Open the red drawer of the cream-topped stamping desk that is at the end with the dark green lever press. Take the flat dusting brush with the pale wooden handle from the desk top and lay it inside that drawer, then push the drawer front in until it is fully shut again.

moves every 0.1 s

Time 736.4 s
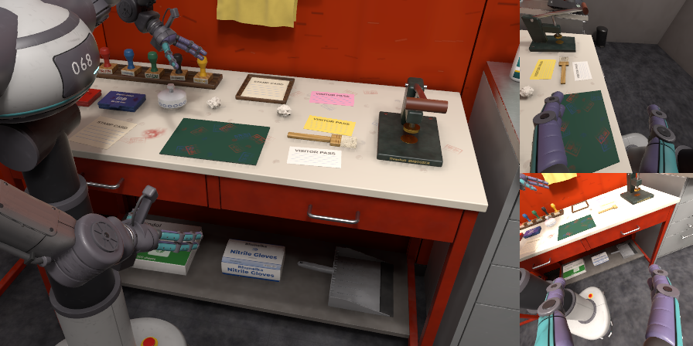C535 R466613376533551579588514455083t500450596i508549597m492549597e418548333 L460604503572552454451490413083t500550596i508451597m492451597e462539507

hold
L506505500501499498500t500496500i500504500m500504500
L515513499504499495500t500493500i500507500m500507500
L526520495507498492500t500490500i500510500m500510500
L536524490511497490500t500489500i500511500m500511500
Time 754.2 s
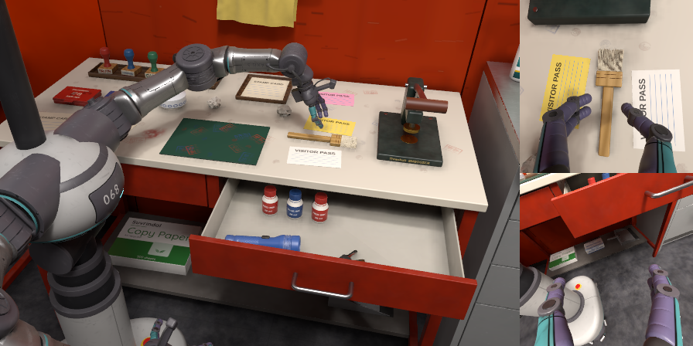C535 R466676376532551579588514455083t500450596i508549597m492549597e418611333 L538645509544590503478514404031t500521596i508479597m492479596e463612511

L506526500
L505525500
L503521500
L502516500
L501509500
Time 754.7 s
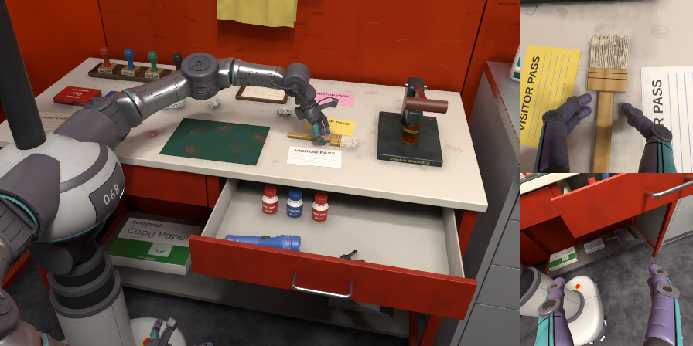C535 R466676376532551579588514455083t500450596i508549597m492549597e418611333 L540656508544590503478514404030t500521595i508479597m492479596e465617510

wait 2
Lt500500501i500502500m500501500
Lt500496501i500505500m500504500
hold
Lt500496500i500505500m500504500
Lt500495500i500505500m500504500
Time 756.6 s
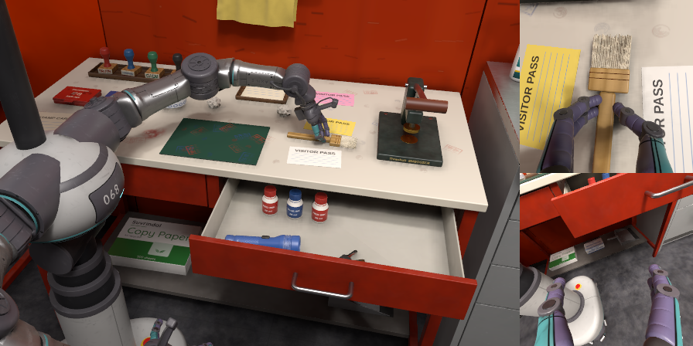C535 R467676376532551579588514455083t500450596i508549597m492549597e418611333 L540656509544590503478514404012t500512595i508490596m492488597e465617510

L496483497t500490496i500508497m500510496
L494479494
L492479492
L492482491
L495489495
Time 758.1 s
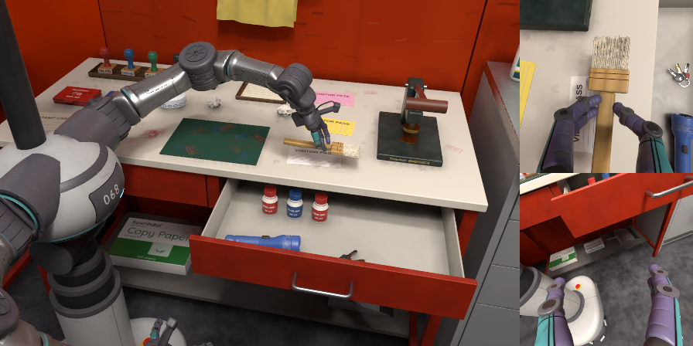C535 R467676376532551579588514455083t500450596i508549597m492549597e418611333 L536645478544590505482514403012t500512595i508490597m492488597e467607501

L499499447499497500500
L499503448499498500500
L499509451500498500500
L500521460500498500500
L501532471
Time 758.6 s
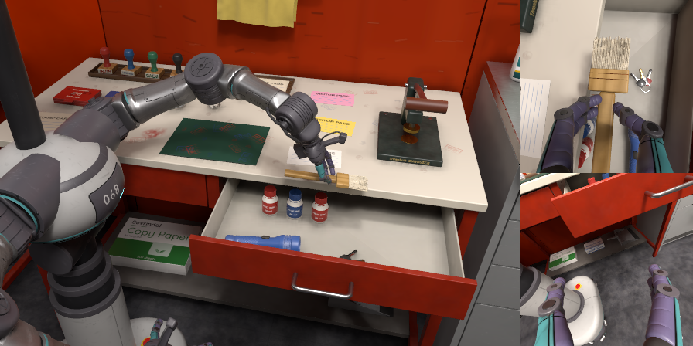C535 R466676376532551579588514455083t500450596i508549597m492549597e418611333 L536649452544590506486514402012t500512596i508490597m492488596e473607483

L502539485500499500500
L502542495
L502544500
L502544503
L502541503
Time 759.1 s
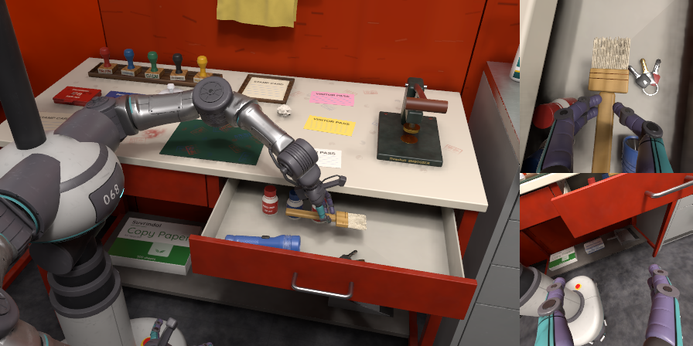C535 R467676376532551579588514455083t500450596i508549597m492549597e418611333 L537672449544590507487514402012t500512596i508490597m492488596e476619479

L502538503
L501529502
L500520501t500492497i500506498m500509497
L500510500t500497499i500502499m500503499
Lt500501500i500499500m500499500
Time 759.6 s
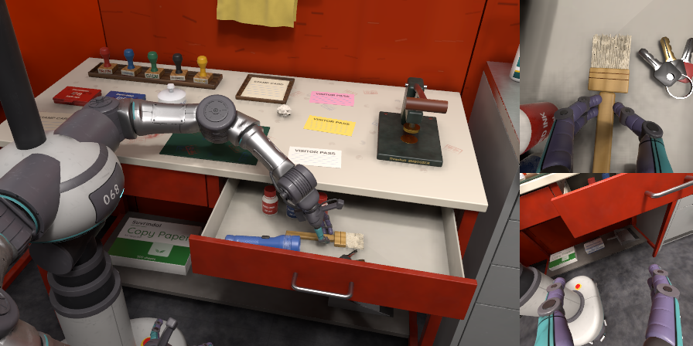C535 R466676376532551579588514455083t500450596i508549597m492549597e418611333 L537686449544590507487514402013t500513596i508490596m492487597e477627477

hold
Lt500501500m500499500
Li500498501m500499500
Lt500503500i500495501m500497500
Lt500505500i500490501m500495500
Li500489500m500496500
Li500493500
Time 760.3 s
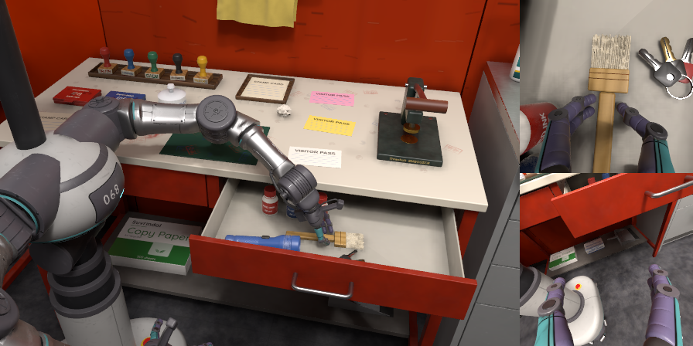C535 R467676376532551579588514455083t500450596i508549597m492549597e418611333 L537686449544590507487514402024t500517596i508482597m492482597e477627477

Lt500503501i500499500
Li500501500
Lt500503501
Lt500503500
Lt500504500
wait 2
L498487500501500499500
L495473499502501499500
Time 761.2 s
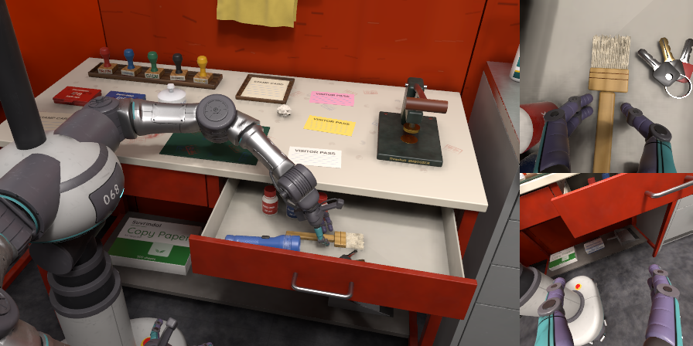C535 R467676376532551579588514455083t500450596i508549597m492549597e418611333 L537684449544589507487514402029t500521596i508481597m492481597e477625477

L492460499503501498500t500499500
L489452497504501498500i500502500m500502500
L484451490506502496500t500495500i500505500m500505500
L479456481509503495500t500495500i500505500m500505500
L473470470511504493500t500495500i500505500m500505500
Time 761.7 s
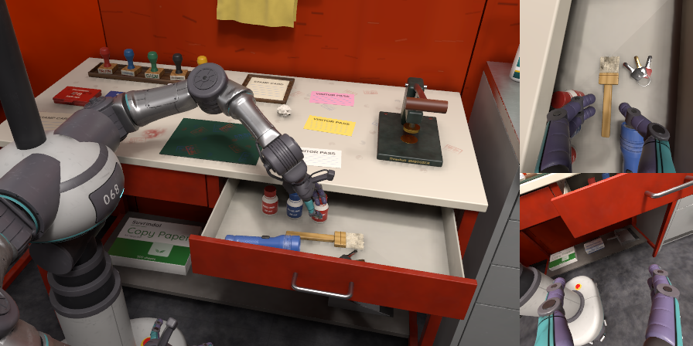C535 R467676376532551579588514455083t500450596i508549597m492549597e418611333 L530660445550586514485525404023t500518596i508484597m492485597e474609479

L468484460513505492500t500495500i500505500m500505500
L466493456514505491500t500495500i500505500m500505500
L466498455514505491500t500495500i500505500m500505500
L467501455514505491500t500495500i500505500m500505500
L467502455514505492500t500495500i500506500m500506500
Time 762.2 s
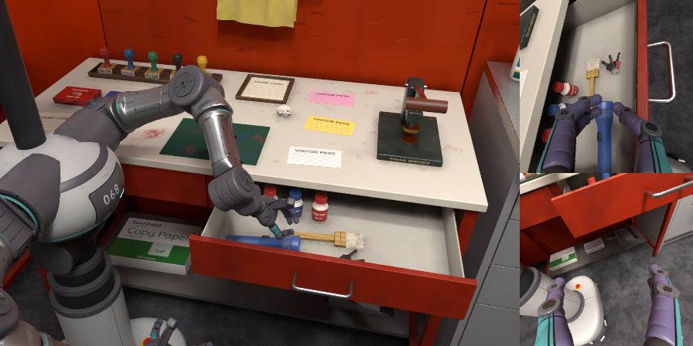C535 R467676376532551579588514455083t500450596i508549597m492549597e418611333 L513656422565571529483551416009t500511596i508491597m492491597e468603458

L467504456514505492500t500495500i500506500m500506500
L469509460514505491500t500495500i500506500m500506500e483523457
L474520470514505491500t500495500i500505500e489535466
L481532482514505492500t500498499i500502499m500502499e496546478
L489538496511504493500t500489494i500510495m500510495e501545490
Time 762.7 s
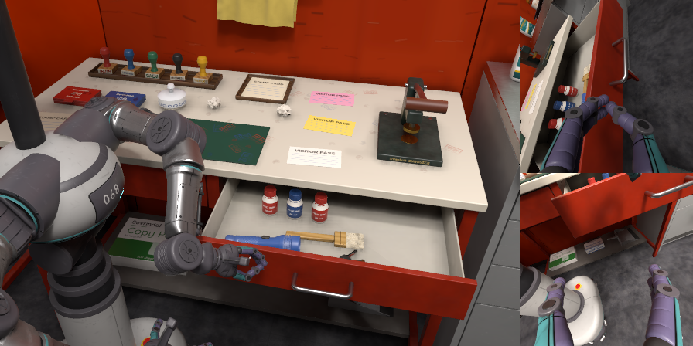C535 R466676376532551579588514455083t500450596i508549597m492549597e418611333 L499664404577550539485574434000t500505596i508498597m492498597e461618437

L495539508508503494500t500477483i500520487m500520487e504537500
L500530518506502496500t500470470i500527478m500527478
L504518524504501498500t500476478i500521484m500521484
L505508526t500492494i500507496m500506496
L506503527t500509510i500493507m500493507
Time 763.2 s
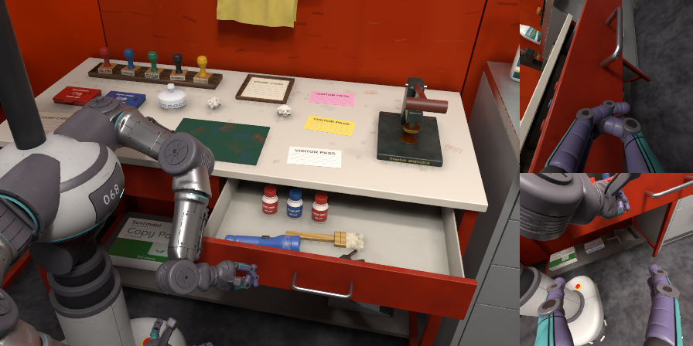C535 R466676376532551579588514455083t500450596i508549597m492549597e418611333 L499677413582541541488581442000t500484581i508515586m492515586e465627441

L507500531t500518514i500485510m500485510
L509499538t500516514i500491507m500491507
L512500547m500494504
L513501551
L513501552500500500500i500496502
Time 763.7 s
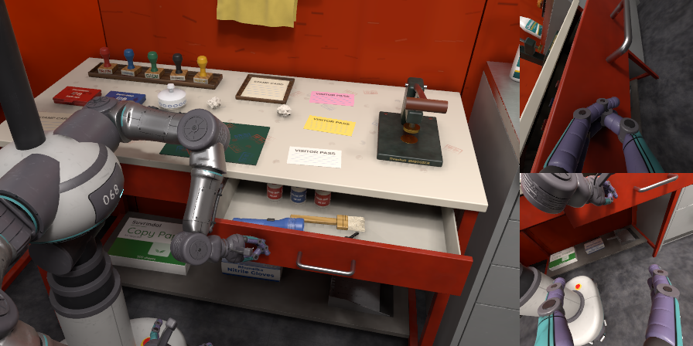C535 R466676376532551579588514455083t500450596i508549597m492549597e418611333 L503677433582541541488581442000t500485583i508508594m492508593e473621456

L513500553i500496501
L514500553m500496501
L514501552t500514512i500496501
L512501547e502494538
L510500540t500514512
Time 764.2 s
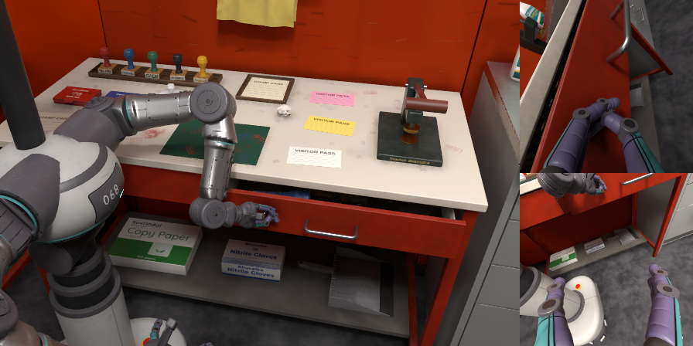C535 R466676376532551579588514455083t500450596i508549597m492549597e418611333 L509677458582541540488581442000t500486584i508508593m492508592e476616475

L508500531t500514512i500495501
L507501525t500514512m500496501
L506501521t500514512
L506501518t500514512
L505501512
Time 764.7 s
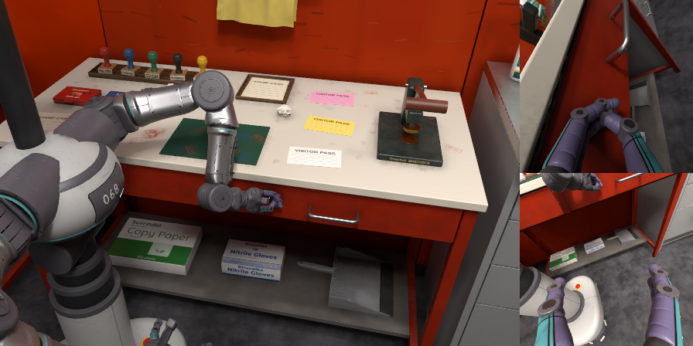C535 R466676376533551579588514455083t500450596i508549597m492549597e418611333 L511677469582541540488581442000t500486585i508508592m492508592e475614484

L504501510t500514512i500495501m500495501
hold
L504501510t500514512
Lt500514512
Lt500514512
Lt500514512i500495502m500495502
R500499501 L505502510
Lt500514513
Li500495502m500495502
